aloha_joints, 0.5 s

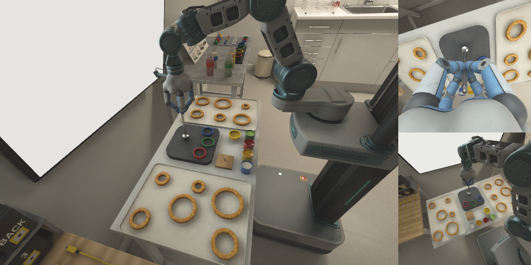R joints -10 -7 25 90 0 65 166, 623 153 203, 0 0 -100, -86 -52 0, 3, tips 0 -11 156, 11 0 158, 0 11 157, -11 0 157. Torso joints 580. Base. Camera 351 716 632, 25 -69 -67, -96 -29 -6
[-0.177, -0.118, 0.439, 1.572, -0.008, 1.131, 2.899, 0.02, 0.000, -0.011, 0.156, 0.011, 0.000, 0.158, 0.000, 0.011, 0.157, -0.011, 0.000, 0.157, 0.580, 0.000, 0.000, 0.000]

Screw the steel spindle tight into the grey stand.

[-0.177, -0.119, 0.438, 1.569, -0.008, 1.134, 2.897, 0.10, 0.000, -0.019, 0.157, 0.019, 0.000, 0.158, 0.000, 0.018, 0.157, -0.018, 0.000, 0.157, 0.581, 0.000, 0.000, -0.001]
